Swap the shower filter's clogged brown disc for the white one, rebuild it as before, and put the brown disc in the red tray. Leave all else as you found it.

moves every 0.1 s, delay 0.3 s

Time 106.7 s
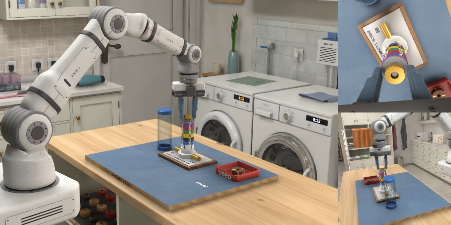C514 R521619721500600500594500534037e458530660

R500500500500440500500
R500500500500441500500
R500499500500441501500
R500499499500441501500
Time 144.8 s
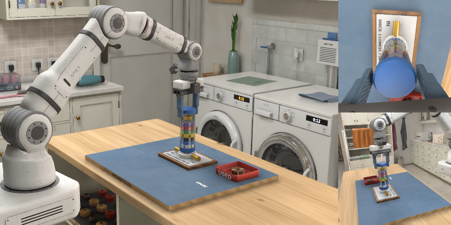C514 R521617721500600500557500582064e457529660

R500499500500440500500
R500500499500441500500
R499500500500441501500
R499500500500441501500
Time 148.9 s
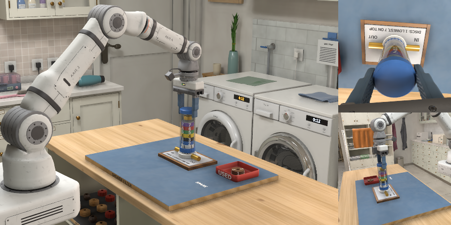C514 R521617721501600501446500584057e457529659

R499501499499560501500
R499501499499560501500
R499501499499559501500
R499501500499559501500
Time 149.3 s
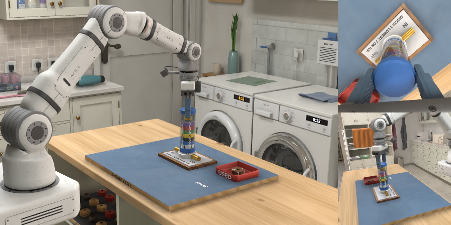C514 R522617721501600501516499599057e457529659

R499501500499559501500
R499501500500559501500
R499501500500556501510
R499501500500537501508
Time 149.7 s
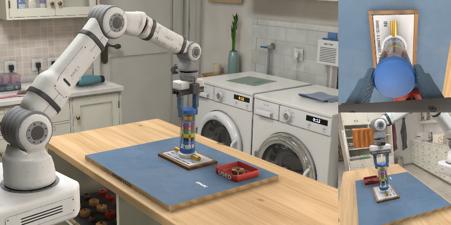C514 R521617721501600500584499554057e457529660

hold
R500500500
R501499500500496501500
R500499500500477501500
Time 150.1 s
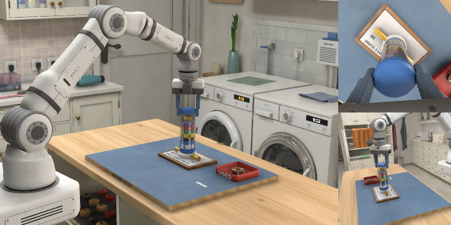C514 R521617721501600500599499485060e457529660

R500500500500456500500
R500499500501443500500
R500499500501441500500
R500499499500441500500
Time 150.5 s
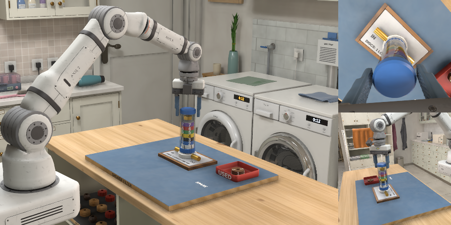C514 R521617721500600500600500495065e458529660

R499500500500441500500
R499500500500440500500
R500500500501440500500
R500500500500441500500
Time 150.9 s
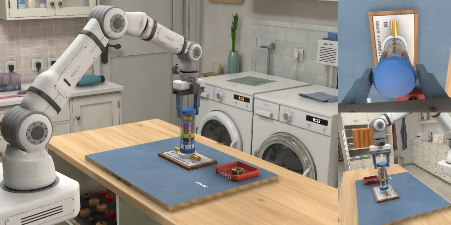C514 R521617720500600500565500576065e458529660

R500500500500441501500
R500500500500441501500
R500500499501441500500
R500499499501441500500
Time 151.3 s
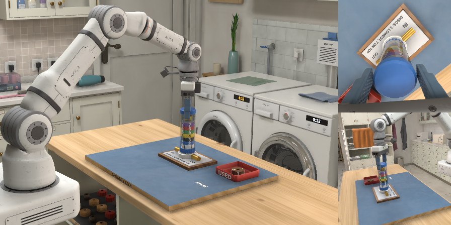C514 R521617721500600500487500599065e458529660

R499499500500441500500
R500500500500441500500
R500500500500441500500
R500499500500441500500
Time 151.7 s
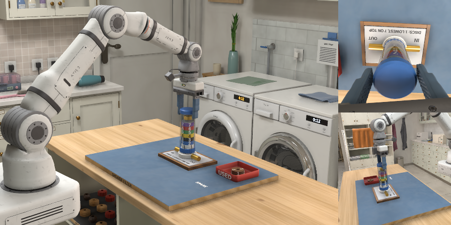C514 R521617720500600500418500557065e458529660

R500499500501440500500
R500500500501440500500
R500500499500441500500
R500500500500441500500
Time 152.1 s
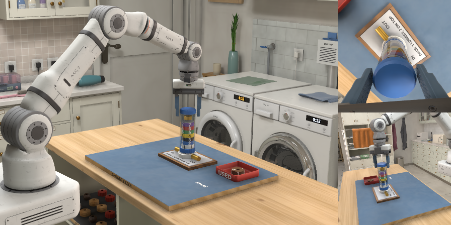C514 R521617720500600500401500489065e458529660

R500500500500441500500
R500500500501441500500
R499499499501445500500
R499499500500464500500
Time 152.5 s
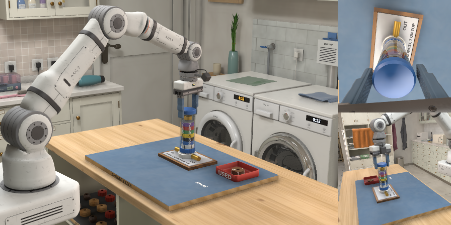C514 R521617721500600500451500413065e458529660

R500500500500485500500
hold
R500500500500500500482
hold
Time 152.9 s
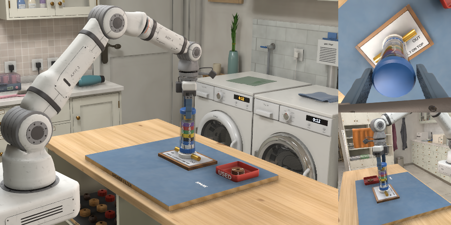C514 R521617721500600500511500401065e458529660

hold
hold
hold
hold
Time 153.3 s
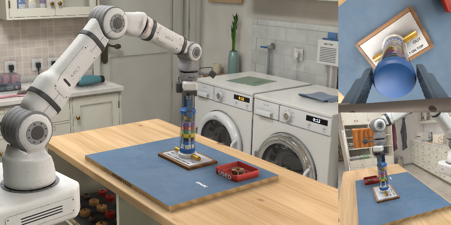C514 R521617721500600500512500401062e458529660

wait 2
R500500500500522500500
R500500500500544500500
R500500499500555500500
R500500499500555500500
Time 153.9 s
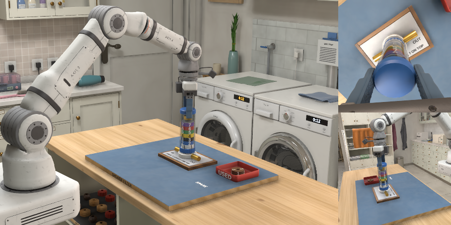C514 R521617721500600500510500401057e458529660

R500500499499555500500
R500500499499555500500
R500500499499556500500
R500500499499556500500
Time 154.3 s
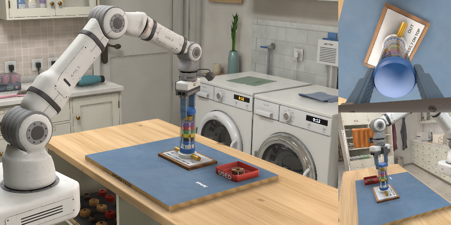C514 R521617721500600500439500421057e458529660

R500500499499556500500
R500500499499555500500
R500500499499555500500
R499500499499555501500
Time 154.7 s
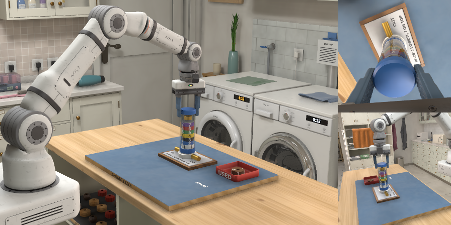C514 R521617721500600501403500477057e458529660

R499500499499556501500
R499500499499556501500
R499500499499556501500
R499500499499555501500
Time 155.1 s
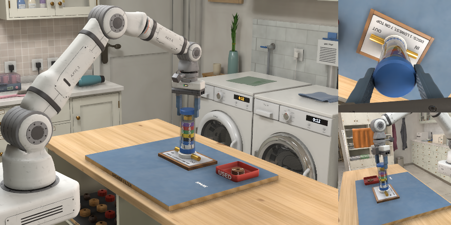C514 R522618721501600501420500560057e457529660

R499500499499555501500
R499500499499556501500
R499500499499556501500
R499500499499554501500
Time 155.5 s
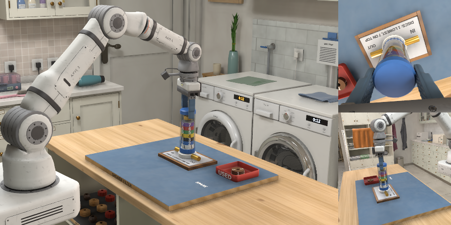C514 R522618721501600501485499599057e457529660

R499500500499546501500
R499500500499537501500
R499499500500532501500
R499498500500531501500
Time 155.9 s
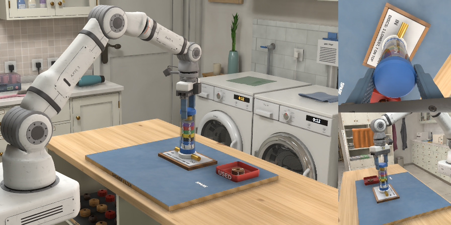C514 R522618721501600501550499586057e457529660

R500497499500533500500
R500497499499534500500
R500497499499524500500
hold
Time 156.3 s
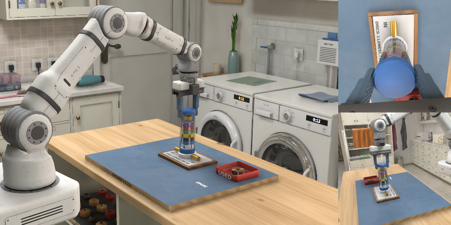C514 R521618721500600501585500553058e457529660

R500497500500506500500
hold
hold
R500498500500505500519
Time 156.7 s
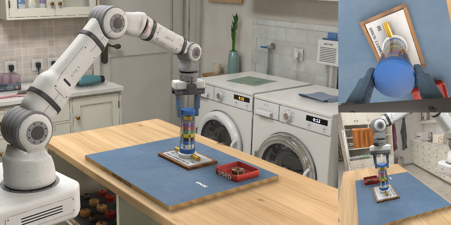C514 R521618721500600500595500532056e457529660

hold
hold
hold
hold
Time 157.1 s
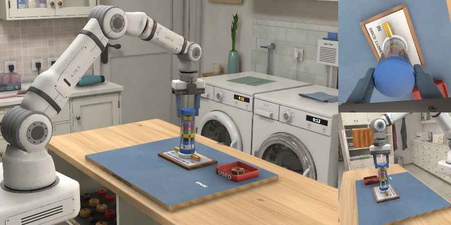C514 R521617721500600500595500531061e457529660

hold
hold
hold
R500488499
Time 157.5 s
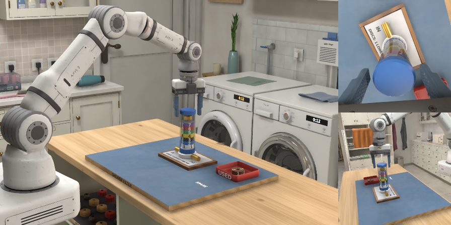C514 R521617721500600500596500528075e458529660

R499476499
R495464495
R489461490500500500534
R479463481
R471470473
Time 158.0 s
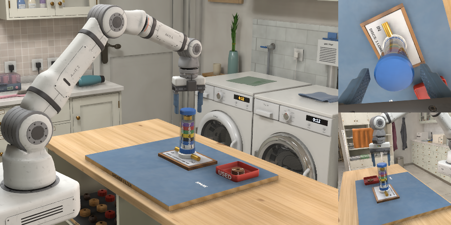C514 R521613720500600500596500527075e457528659

R472478475
R480485481
R490493491
hold
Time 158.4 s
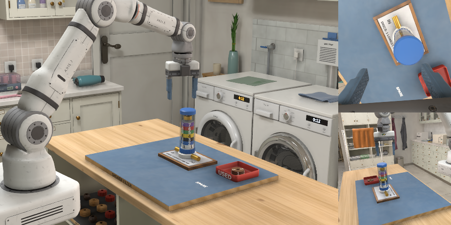C514 R512597712501600500596499527089e446515649

hold
hold
hold
R500499500
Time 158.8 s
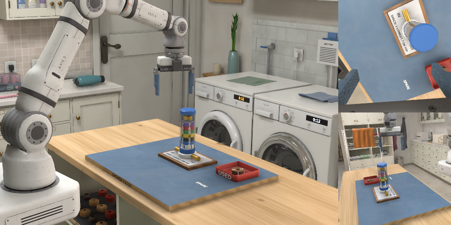C514 R509595708500600500596500527109e443513646

hold
hold
hold
hold
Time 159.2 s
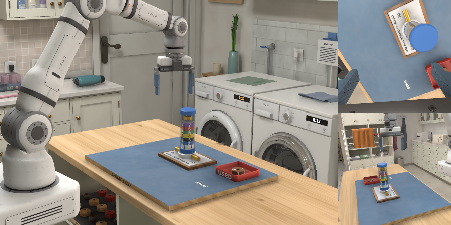C514 R509595708500600500596500527109e443513646

hold
hold
hold
hold
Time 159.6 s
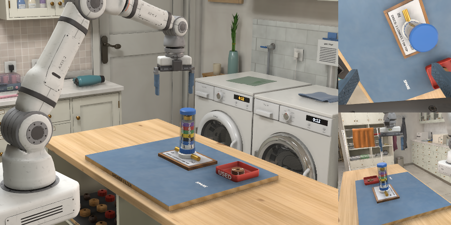C514 R509595708500600500596500527109e443513646

done
